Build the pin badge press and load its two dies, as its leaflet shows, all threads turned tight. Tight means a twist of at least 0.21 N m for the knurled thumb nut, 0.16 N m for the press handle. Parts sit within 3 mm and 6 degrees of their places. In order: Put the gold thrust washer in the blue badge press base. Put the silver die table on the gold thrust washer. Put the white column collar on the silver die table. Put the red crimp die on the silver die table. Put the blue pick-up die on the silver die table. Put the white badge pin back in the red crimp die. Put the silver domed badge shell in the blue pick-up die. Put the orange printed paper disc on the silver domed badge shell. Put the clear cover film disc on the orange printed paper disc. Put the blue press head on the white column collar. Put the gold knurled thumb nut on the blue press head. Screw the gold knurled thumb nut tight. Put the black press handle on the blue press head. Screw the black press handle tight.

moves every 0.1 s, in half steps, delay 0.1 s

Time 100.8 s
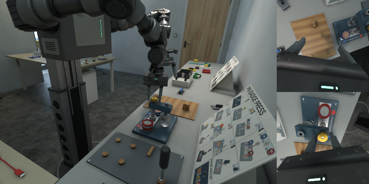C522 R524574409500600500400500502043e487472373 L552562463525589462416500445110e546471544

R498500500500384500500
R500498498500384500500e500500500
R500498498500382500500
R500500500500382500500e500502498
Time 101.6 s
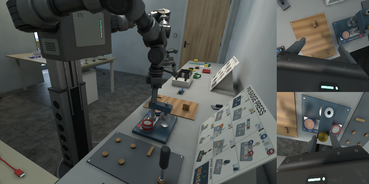C522 R524574409500600500507500400043e487468375 L552562463525589462416500446110e546471544

R500500500500382500500e500500500
R500500500500382500500e500500500
R500500500500382500500e500498502
R500500500500382500500e500498500
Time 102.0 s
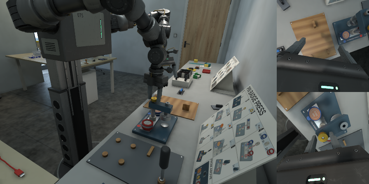C522 R524574409500600500579500438043e487468375 L552562463525589462416500446110e546471544

R500498500500382500500e499502496
R498500500500382500500e500502498
R500500500500382502500e500500500
R500500500500390500500
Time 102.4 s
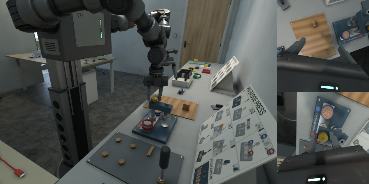C522 R524574409500600500599500517043e487468375 L552562463525589462416500446110e546471544

R500500500500428500500
hold
hold
R498500500500500500477
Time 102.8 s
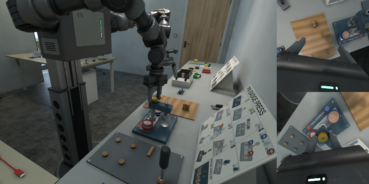C522 R524574409500600500583500556043e487467376 L552562463525589462416500446110e546471544

hold
hold
hold
R500500500500508500500
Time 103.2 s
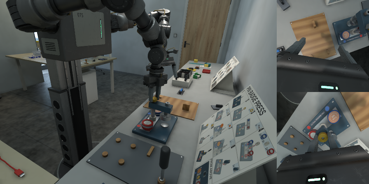C522 R524574409500600500583500556031e487467376 L552562463525589462416500446110e546471544

R500500500500546500500
R500500500500590500500
R500500500500612500500
R500500500500618500500
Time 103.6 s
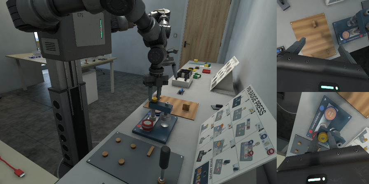C522 R524574409500600500598500518031e487469375 L552562463525589462416500446110e546471544

R500500500500616500500
R498500500500618500500
R498500500500618500500
R498500500500618500500
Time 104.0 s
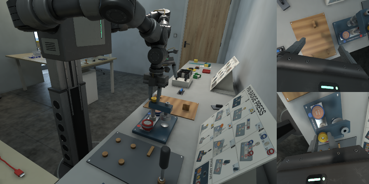C522 R524574409500600500580500439031e487476371 L552562463525589462416500446110e546471544

R498500500500616500500
R498500500500616500500e499514492
R498500500500618500500e499504496
R498500500500618500500e500498498
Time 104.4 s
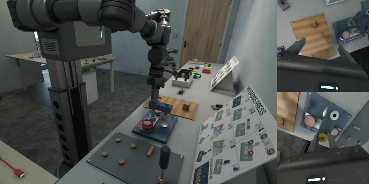C522 R525574409500600500509500400031e486481369 L552562463525589462416500446110e546471544

R498500500500618500500e500502498
R498500500500618500500e500496500
R498500502500618500500
R498500502500616500500e500500500
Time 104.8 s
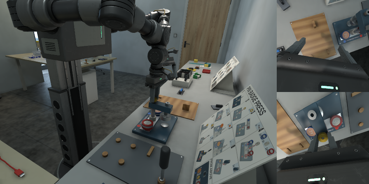C522 R525574409500600500433500426030e486481369 L552562463525589462416500446110e546471544

R498500502500618500500e500500502
R498500502500618500500e501496504
R498500502500618500500e500502500
R498500502500618500500e500500502
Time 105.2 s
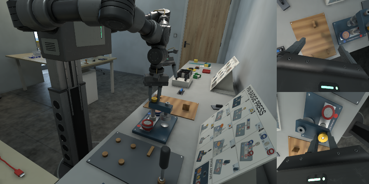C522 R524575409500600500400500500030e486481369 L552562463525589462416500446110e546471544

R498500502500618500500e500498502
R498500502500616500500e500500502
R500500502500618500500e500500502
R500500502500618500500e500504500
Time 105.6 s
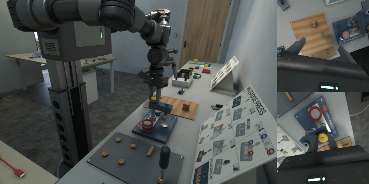C522 R524575409500600500433500574030e486481369 L552562463525589462416500446110e546471544

R500500502500618498500
R500500502500610498512e499516494
R500500502500574500500
hold
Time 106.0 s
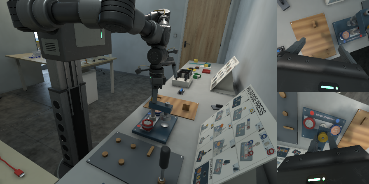C522 R524575409500600500504500600034e486483368 L552562463525589462416500446110e546471544

hold
hold
R500498498
hold
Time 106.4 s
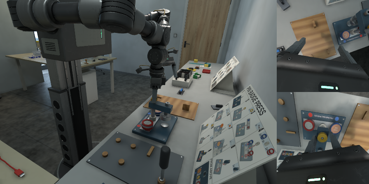C522 R524575410500600500510500599042e486483368 L552562463525589462416500445110e546471544

hold
hold
R500500500500454500500e502482500
R500500500500408500500
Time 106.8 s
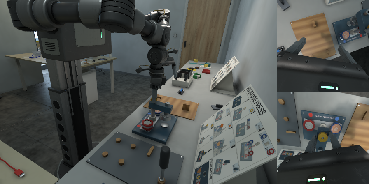C522 R524574409500600500508500600042e486483368 L552562463525589462416500446110e546471544

R500500500500384500500
R498502500500382500500e502470512
R500500500500382500500
R500498500500382500500
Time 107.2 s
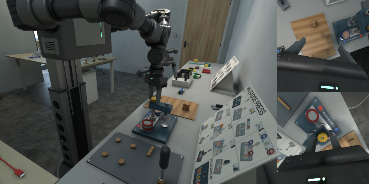C522 R524575409500600500434500575042e487478370 L552562463525589462416500446110e546471544

R500498500500384500500e501470514
R500498498500382500500
R500500500500382500500
R500500500502384500500
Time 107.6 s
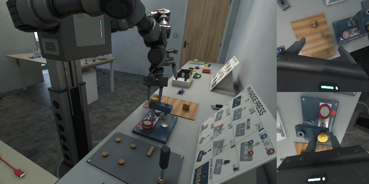C522 R524574409500600500400500501042e487472373 L552562463525589462416500446110e546471544

R500500500500384500500e500484510
R500500500500384500500e501498504
R498500500500382500500e500498502
R500498500500382500500e500500498
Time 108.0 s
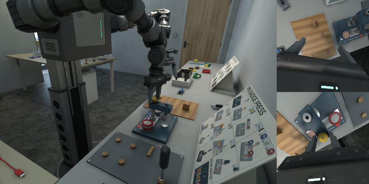C522 R524575410500600500431500427042e487469375 L552562463525589462416500446110e546471544

R500498500500382500500e499504496
R500500500500382500500
R500500498500382500500e500500500
R500500500500384500500e500500498
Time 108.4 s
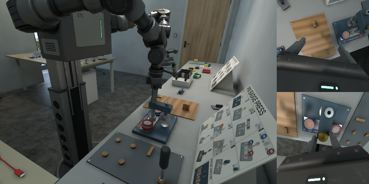C522 R524575409500600500508500400042e487468375 L552562463525589462416500446110e546471544

R500500500500384500500e500500500
R500500498500382500500e500500500
R500500500500382500500e499504496
R500500500500382500500e500500498
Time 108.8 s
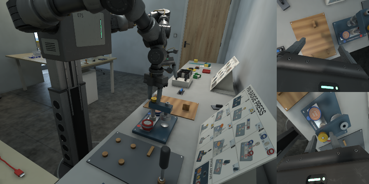C522 R524575409500600500579500438042e487468375 L552562463525589462416500446110e546471544

R500500500500382500500e500502498
R500498500500382500500e500498502
R498500500500382500500e500500500
R498500500500390500500
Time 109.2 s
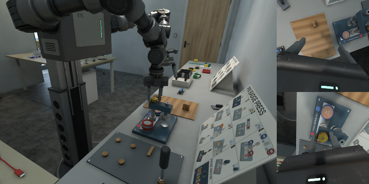C522 R524575409500600500599500516042e487469375 L552562463525589462416500446110e546471544

R500500500500428500500
hold
hold
R498500500500500500477
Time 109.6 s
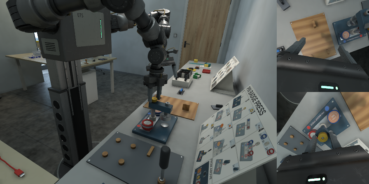C522 R524575409500600500583500556042e487467376 L552562463525589462416500446110e546471544

hold
hold
hold
hold
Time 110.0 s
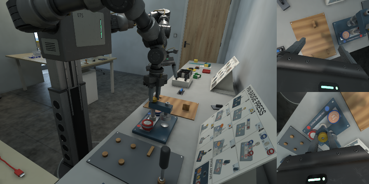C522 R524575409500600500583500556029e487467376 L552562463525589462416500446110e546471544

hold
R500500500500508500500
R500500500500546500500
R500500500500588500500
R500500500500612500500
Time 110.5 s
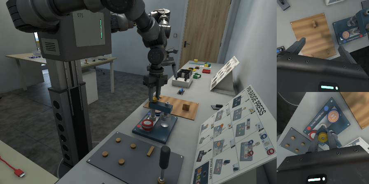C522 R524575409500600500589500545029e487468375 L552562463525589462416500446110e546471544

R500500500500618500500
R500500500500620500500
R498500500500618500500
R498500500500618500500
